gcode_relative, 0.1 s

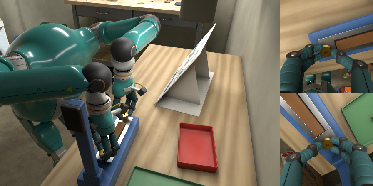R 534 -262 95, 0 0 -100, 96 -29 0, 16, tips 0 -17 145, 12 16 146, -12 16 146. L 483 -91 93, 0 0 -100, -5 -100 0, 16, tips 0 18 145, 12 -15 146, -12 -15 145. Base. Camera 859 -596 588, -44 71 -55, 84 54 2

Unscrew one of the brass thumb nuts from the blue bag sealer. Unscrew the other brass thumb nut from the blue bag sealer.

T1 G91 G1 X0.0 Y0.0 Z0.0 A0.0 B0.0 C12.0 S1.3
T2 G91 G1 X0.0 Y0.0 Z0.0 A0.1 B-0.1 C11.8 S1.0
